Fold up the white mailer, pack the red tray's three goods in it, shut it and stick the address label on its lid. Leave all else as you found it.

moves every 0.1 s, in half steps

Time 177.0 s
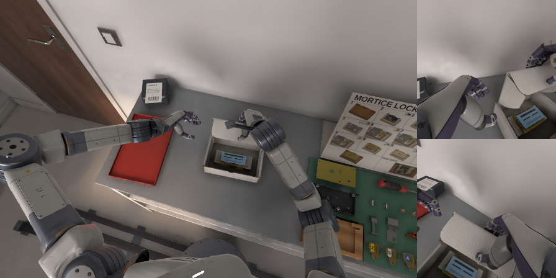C564 R522686347475597505515499599051t516514624i521580626m504580626r487581621l473582609e576689270 L478698355566574487470510405049t515485624i521421625m504421625r487421622l472419610e378627298

hold
Rt499501500 L502502504
hold
hold
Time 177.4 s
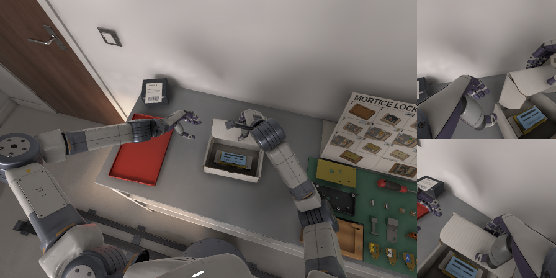C564 R522686347475597505515499599051t516513625i521580626m504580626r487581621l473582609e576689270 L478698355566574487470510405049t515485624i521421625m504421625r487421622l472419610e379627298

hold
R498514482500502500500 L468496520500500502500
R498526466498502498500 L436494540503498506500t500499500r500502500l500501500
R497532458498502496500 L423494549508490513500t500494500i500503500m500501500
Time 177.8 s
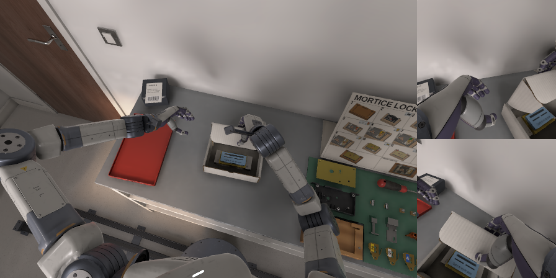C564 R521689342475597504516500599051t517514625i521580626m504580626r487581621l473582609e576691268 L469698360564576489471510405048t515484624i521421625m504421625r487422622l472420610e379621298

R497534458497502494500t497501500 L425500547510484521500t500497500m500504500r500503500l500503500
R495536458501502494500 L425504549513480527500t501488499i500506500
R491540461505500491500 L427506549515478528500t500498500i500503500m500504500r500503500
R492542463515500488500m499499499 L431508546518476530500t500491499i500505499l500502500
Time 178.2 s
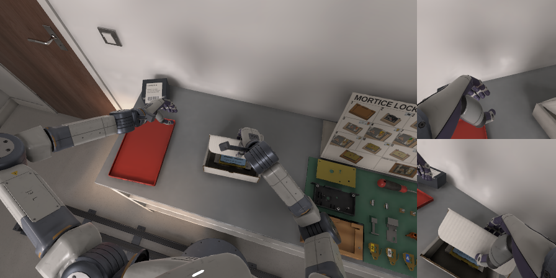C564 R520696334481598507517496598054t515512625i521581626m504582626r487581621l473582609e577696261 L453699371548587506483516403035t516477624i521427625m504426625r487425622l472422610e376619294

R492542465525502487500t497503499i499499500 L431508546518476532500t499502501i500502500m500503500r500504500l500503500e478536480
R492540469531502486500 L433508546516476530500t500494499i500504499l500503500e484544488
R495538474533502486500t500506500i500497500l500495500 L435510546516476530500t500502501i500502501m500503500r500504500l500503500e494536497
R497538478533502486500t502509500i500496500m500498500r500499500 L435512546518476530500t500493499i500503500r500502500l500503500
